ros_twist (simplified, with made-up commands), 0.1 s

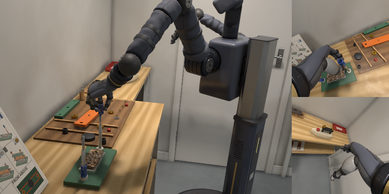R 539 -325 279, 0 0 -100, 100 1 0, 96, tips 15 -12 123, 21 106 124, 4 106 125, -13 107 122, -28 104 102. L 195 676 198, 17 -23 -96, -81 -58 0, 14, tips 16 -33 124, 23 -62 125, 6 -61 125, -10 -42 56, -22 -41 51. Base. Camera -587 1397 621, 59 -74 -33, -77 -64 6

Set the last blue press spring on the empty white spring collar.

right_twist: {linear: {x: 0.000, y: 0.000, z: 0.000}, angular: {x: 0.00, y: 0.00, z: 0.00}}
right_gripper: {position: 0.096}
right_thumb: {thumb_x: 0.000, thumb_y: 0.000, thumb_z: 0.000}
right_index: {index_x: 0.000, index_y: 0.000, index_z: 0.000}
right_middle: {middle_x: 0.000, middle_y: 0.000, middle_z: 0.000}
right_ring: {ring_x: 0.000, ring_y: 0.000, ring_z: 0.000}
right_little: {little_x: 0.000, little_y: 0.000, little_z: 0.000}
left_twist: {linear: {x: -0.001, y: 0.002, z: -0.067}, angular: {x: 0.05, y: 0.00, z: 0.00}}
left_gripper: {position: 0.001}
left_thumb: {thumb_x: 0.000, thumb_y: 0.000, thumb_z: 0.000}
left_index: {index_x: 0.000, index_y: 0.000, index_z: 0.000}
left_middle: {middle_x: 0.000, middle_y: 0.000, middle_z: 0.000}
left_ring: {ring_x: 0.000, ring_y: 0.000, ring_z: 0.000}
left_little: {little_x: 0.000, little_y: 0.000, little_z: 0.000}
cmd_vel: {linear: {x: 0.000, y: 0.000}, angular: {z: 0.00}}
